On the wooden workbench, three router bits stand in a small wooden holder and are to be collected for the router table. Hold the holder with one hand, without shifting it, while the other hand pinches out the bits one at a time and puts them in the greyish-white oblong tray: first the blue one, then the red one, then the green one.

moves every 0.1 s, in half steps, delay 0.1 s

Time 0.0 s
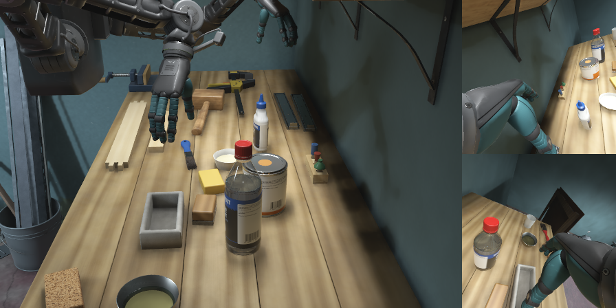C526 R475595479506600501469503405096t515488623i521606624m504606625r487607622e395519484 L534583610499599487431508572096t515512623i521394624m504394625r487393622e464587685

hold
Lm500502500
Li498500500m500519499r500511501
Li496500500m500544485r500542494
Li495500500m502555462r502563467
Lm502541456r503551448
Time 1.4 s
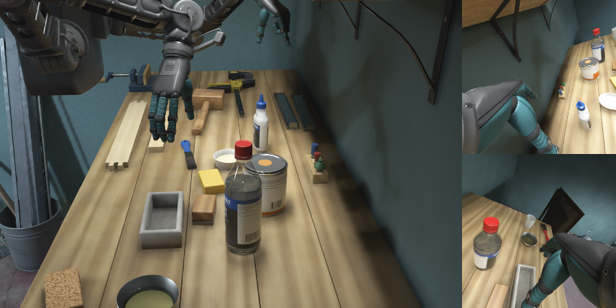C526 R475595479506600501469503405096t515488623i520606624m504594625r487600622e395519484 L534583610499599487431508572072t515512623i516395624m506457575r490459566e464587685

Rm502458456r503449447
Ri498500500m502482469r502477457
Rr501496479
Rm500499494r500499493
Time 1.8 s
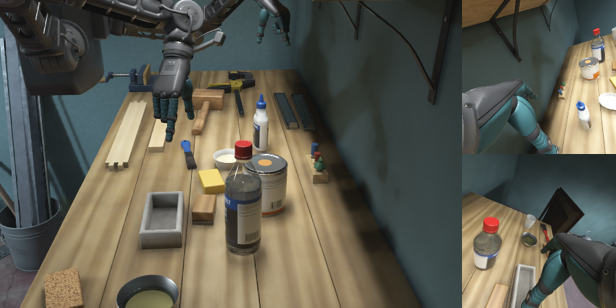C526 R475595479506600501469503405071t515488623i516604624m506544580r490540572e395519484 L533583610499599487431508572072t515512623i516395624m506457575r490459566e464587685

Rm500500495r500500495
Re499516487
Re497540469
Re498558456
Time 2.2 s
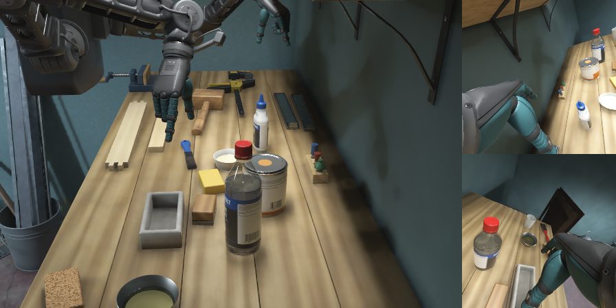C526 R475595479506600501469503405072t515488623i516605624m506544574r490540567e395520483 L534583610499599487431508572072t515512623i516395624m506457575r490459566e464587685

Re500566455
Re503568458
R502500501e504570463
Re507572466
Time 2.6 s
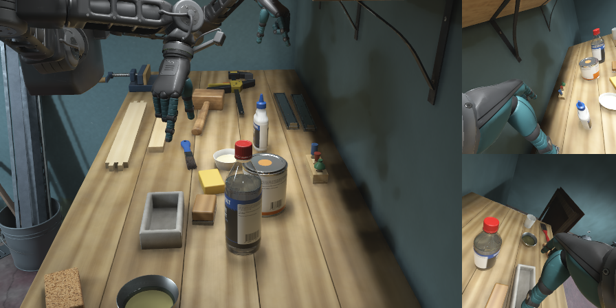C526 R475595479506600501469503405072t515488623i516605624m506544574r490540566e394533474 L533583610499599487431508572072t515512623i516395624m506457575r490459566e464587685

Re509570471
hold
Re503520493
hold
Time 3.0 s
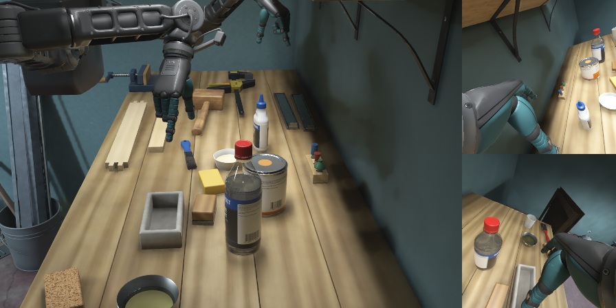C526 R475595479506600501469503405072t515488623i516605624m506544574r490540566e396546469 L534583610499599487431508572072t515512623i516395624m506457575r490459566e464587685

hold
hold
R502500516503496497500t500509502i500491502e498486506 L507506505492490503500t500491501i500509501
R505500532508492495500t500512501i500489501e494472510 L515512510486478509500t500488501i500511501
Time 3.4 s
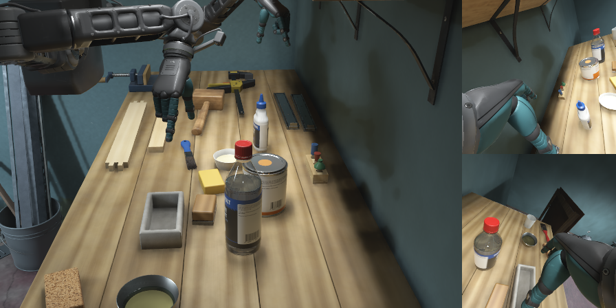C526 R475595479506600501469503405072t515488623i516605624m506544574r490540566e396546468 L534583610499599487431508571071t515512623i516395624m506457575r490459566e464587685

R507500548519486490500t500512501i500487501e485468511 L520516514480472512500t500486501i500514501
R511502554525482486500t500511500i500489500e475472510 L518514514480470512500t500488500i500512500
R512502558528480483500t500511500i500488500e470484506 L516514513478470513500t500494500i500506500
R511502560528478483500t500511500i500488500e474512494 L518516514478470513500t500495500i500504500
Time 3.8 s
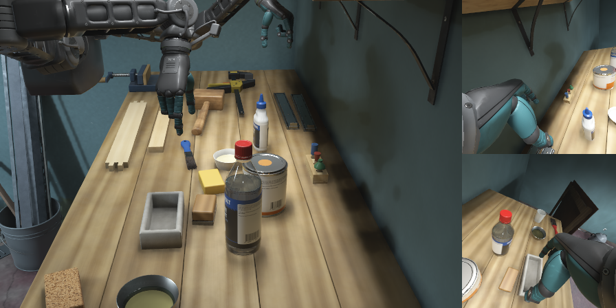C526 R477595489513598515479517404048t515503625i516589626m506544574r490540566e393541470 L537586612495596474417511555046t515495624i516412625m506457575r490459566e463591687

R513500561528474483500t500511500i500488500e480534486 L519514512478470513500t500489500i500510500m500500498r500500499
R515502561524470482500t500510500i500490500e484538485 L517514511480470512500t500499500i500502500m500500499r500501500
R515502561522470483500t500509500i500495500 L517514511480470512500t500501500
R516502560520470482500t500502499i500495499 L516514513480470512500t500503500m500500501r500500501
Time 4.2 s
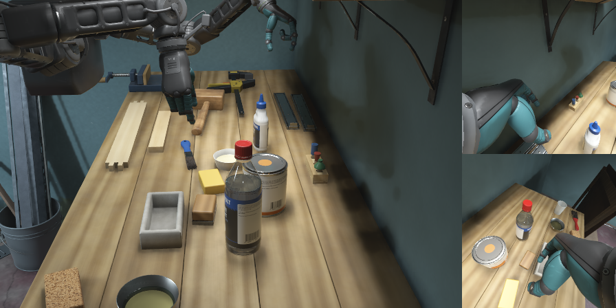C526 R480595502520591535501535406028t515516625i516574626m506544574r490540566e389545469 L540588614494591458407509535037t515489624i516418625m506457574r490460566e461596688

R520502559516468481500t501518496i502479495m500500498r500501498 L516516513478470513500t500501500
R519502561512466481500t500504499i500495499m501500500r500500499 L516516513478470513500
R521502562510466480500t502520495i502483495m500500498r500500498 L516516513480468514500
R522502560510466480500t499493502i498511503m500500501r500500501 L517514511480468512500
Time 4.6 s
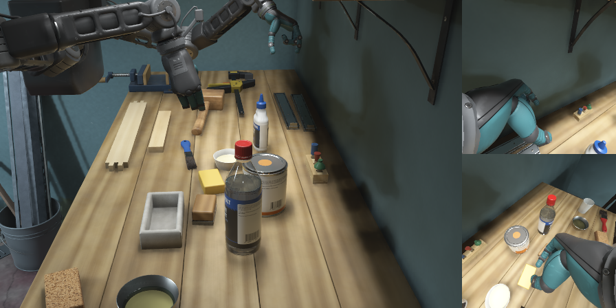C526 R484595515522585549526543414010t516528623i517563623m506544573r490540565e388550467 L544591616496583444401504513041t515491624i516415625m506457574r490460566e459602689

R524500559508466479500 L515516510480470512500
R524500559503466480500i498513503 L515516510479470511500
R528500560502466479500 L516516513478470513500
R528502560500466477500 L516518513480472512500
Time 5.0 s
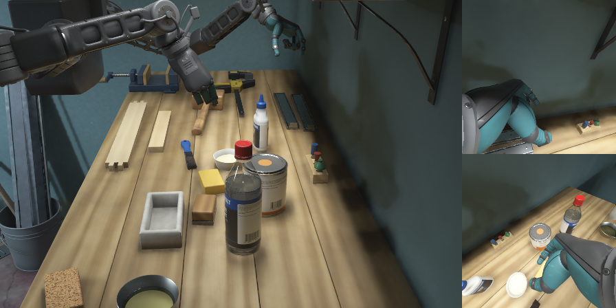C526 R488595528521579557552541425020t515522624i515571626m506544574r490541566e391557465 L548594618503574433400496491041t515492624i516415625m506457574r490460566e457606689

R528502560500468477500 L517516511488482508500
R529500558498468478500 L518514509495492502500
R533500560496468477500 L513510505
R533500560495468474500
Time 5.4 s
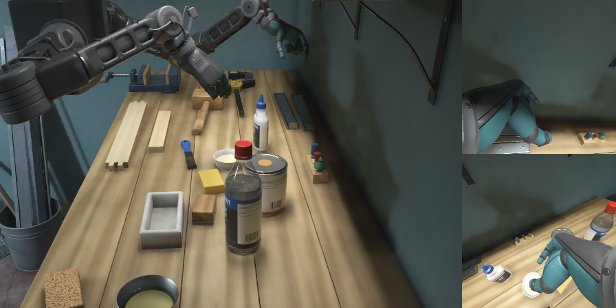C526 R494595540519577561573530439022t515521625i515572626m506544574r490541566e400572465 L551597620507569428402490481041t515492624i516415625m506457574r490460566e456609689

R533500560493470474500
R533500558492470476500
R536500557492470476500
R538500558492470476500
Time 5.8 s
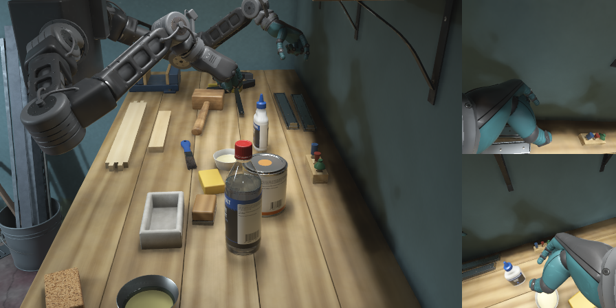C526 R501595552519577561589513456022t515521625i515572626m506544574r490541566e412590469 L551597620507569428402491481041t515492624i516415625m506457574r490460566e455609689

R547500567493478480500
R559500581497486486500
R569500589498494493500
R572500590
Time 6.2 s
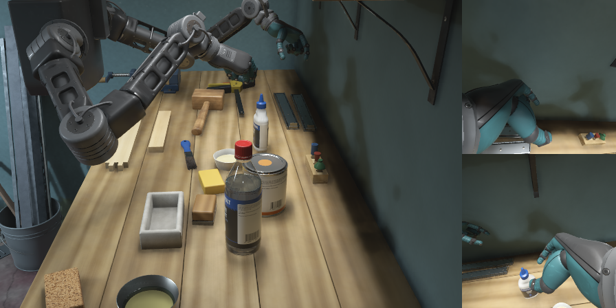C526 R511595566520577561595500469022t515521625i515572626m506544574r490541566e426601478 L551597620507569428402491481041t515492624i516415625m506457574r490460566e455609689

R576500587
R578500586
R580500580
R580500576501500498500
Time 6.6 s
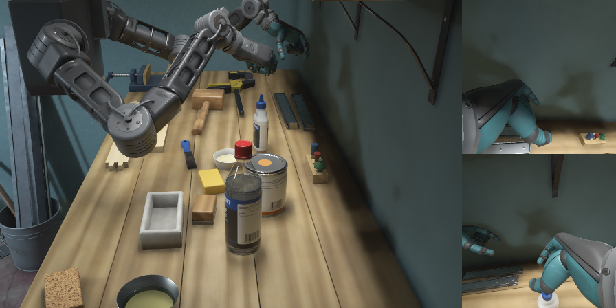C526 R527595584519577561595500469022t515521625i515572626m506544574r490541566e445606497 L551597620507569428402491481041t515492624i516415625m506457574r490460566e455609689

R575500566e552486570
R568500558
R559498546
R549500538
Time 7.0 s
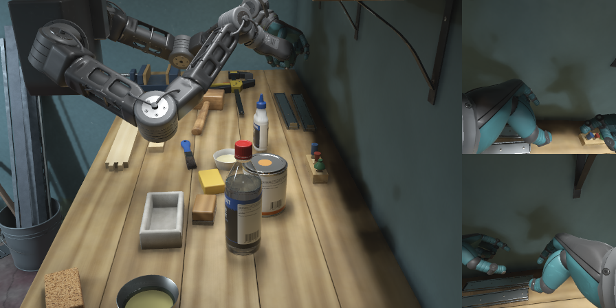C526 R541595597520577561595500469022t515521625i515572626m506544574r490541566e457604512 L551597620507569428402491481041t515492624i516415625m506457574r490460566e455609689

R536502529
R524500520
R513500510
R506500502
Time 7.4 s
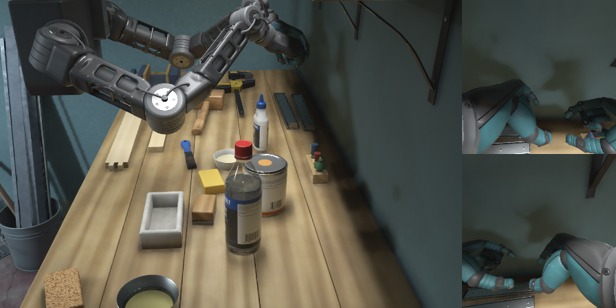C526 R548595603520577561595500469022t515521625i515572626m506544574r490541566e461602520 L551597620507569428402491481041t515492624i516415625m506457574r490460566e455609689

hold
hold
B500500496
B500500483
L500500500 B500500466
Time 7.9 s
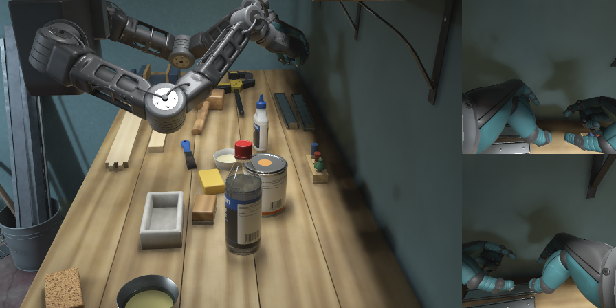C526 R549595603520577561595500469022t515521625i515572626m506544574r490541566e461602520 L551597620507569428402491481041t515492624i516415625m506457574r490460566e456609688

B500500449
B500500437
B500500430
B500500429
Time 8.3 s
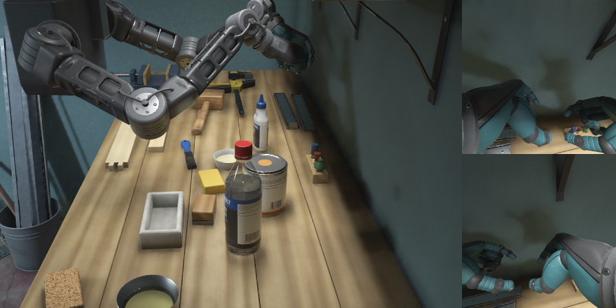C526 R547595581528577558590500457022t515521625i515572626m506544574r490541566e449602510 L552597598498569428401491494041t515492624i516415625m506457574r490460566e465609678

B500500435
B500500447
B500500463
B500500482
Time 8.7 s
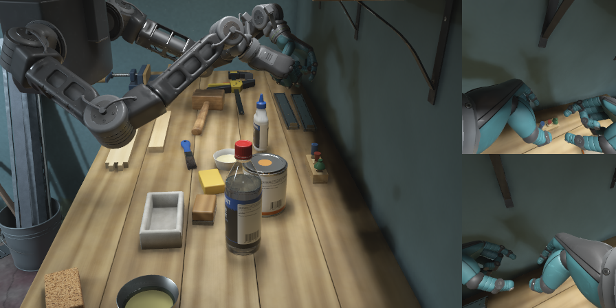C526 R539595550538577552581500441022t515521625i515572626m506544574r490541566e430602499 L547597566485569429401491512041t515492624i516415625m506457574r490460566e477609661

hold
hold
hold
hold
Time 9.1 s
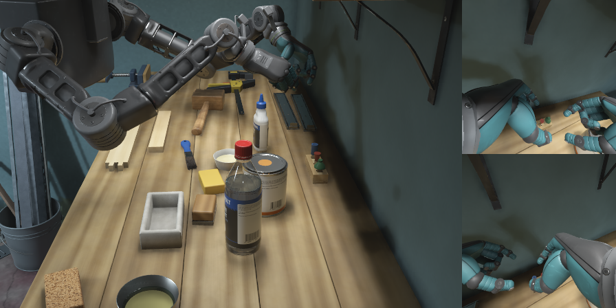C526 R537595546539577551579500439022t515521625i515572626m506544574r490541566e427602497 L546597561483569430402491515041t515492624i516415625m506457574r490460566e478609658

hold
Re498484489
Re496460473
Re492448465
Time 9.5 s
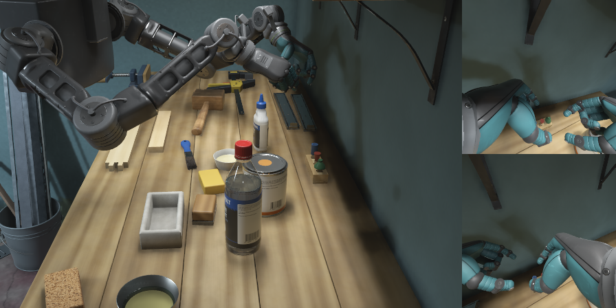C526 R537595546539577551579500439022t515521625i515572626m506544574r490541566e427601497 L546597561483569430402491515041t515492624i516415625m506457574r490460566e478609658

Re491446467
Re492444471
R500502500e491442473
Re492444477
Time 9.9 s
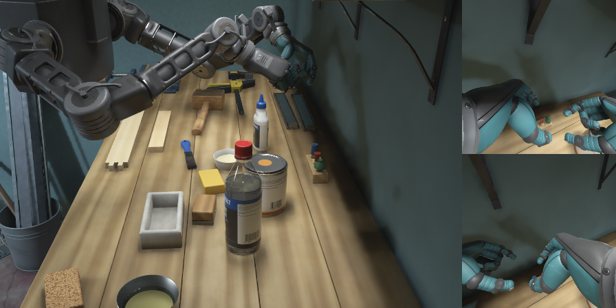C526 R537595546540577551579500439022t515521625i515572626m506544574r490541566e426590490 L546597561483569430402491515041t515492624i516415625m506457574r490460566e478609658

hold
hold
hold
R500500500
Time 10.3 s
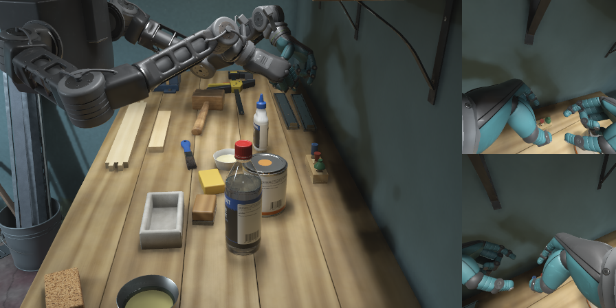C526 R537595546540576551579500439022t515521625i515572626m506544574r490541566e425583487 L546597561483569430402491515041t515492624i516415625m506457574r490460566e478609658

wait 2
R505516498 L507514498
R513532494 L512532496
R521554491 L520554493
R526566489e503520508 L525566490
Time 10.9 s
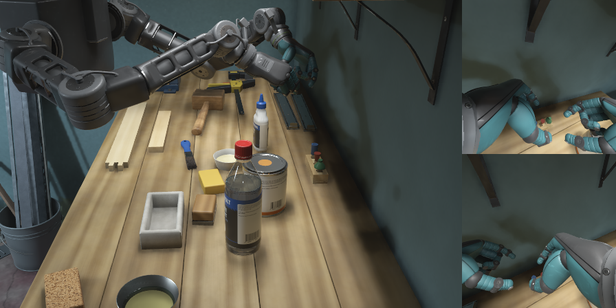C526 R538598545539577551579500439022t515521625i515572626m506544574r490541566e425585488 L547600560483569430402491515041t515492624i516415625m506457574r490460566e478610657

R531584486 L535584488
R537590482 L539592487
R534590483 L537592487
R531582486 L534582490
